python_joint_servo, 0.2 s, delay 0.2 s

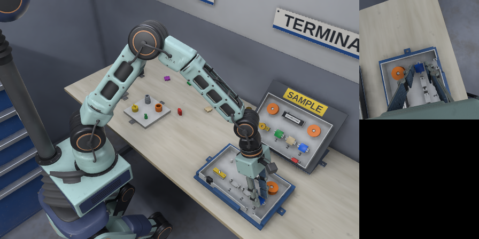R joints 27 33 -33 104 10 31 29, 327 -481 50, 0 -35 -94, -100 0 0, 34. Torso joints 253. Base. Camera -221 -679 905, 50 52 -69, 71 -71 -1
arm.servo_j([0.464, 0.580, -0.581, 1.811, 0.182, 0.544, 0.504])
arm.gripper.move(0.034)
torso.move(0.253)
base.move(0.000, 0.000, 0.000)

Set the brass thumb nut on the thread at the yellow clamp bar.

arm.servo_j([0.372, 0.493, -0.629, 1.769, 0.134, 0.709, 0.570])
arm.gripper.move(0.041)
